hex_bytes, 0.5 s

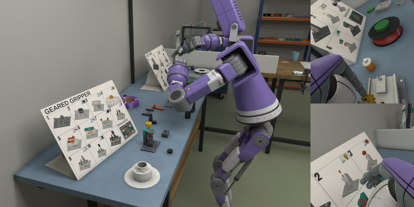R 140 431 1886, -70 71 -2, -3 0 100, 83, tips 15 -2 124, 24 95 125, 7 96 125, -10 40 66. L 136 550 1537, -1 100 0, 18 0 -98, 4, tips 15 -35 125, 16 -62 126, 7 -45 64, -10 -43 56. Base. Camera 657, 0 39 92, 100 0 0

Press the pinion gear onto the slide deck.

8008008008008008002498008008008008008008008008008008008008907C791980E80F876FFF80080080080080080080080D80980080180D800800800
